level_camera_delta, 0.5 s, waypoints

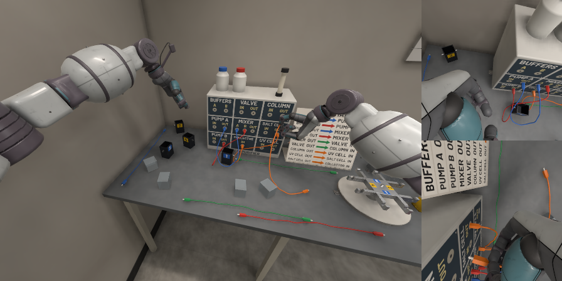R 313 357 626, -72 24 65, 15 97 -18, 0, tips 24 46 134, 28 63 135, 9 56 78. L -105 277 639, 56 69 -46, 4 -58 -82, 7, tips 24 -39 133, 26 -78 135, 9 -54 93. Base. Camera 1412, 0 58 82, 100 0 0

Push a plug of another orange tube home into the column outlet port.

R504500514500500500500t502512494i503488492m500500497 L500500499500500500499t500500500i500500500m500501499 B500500500
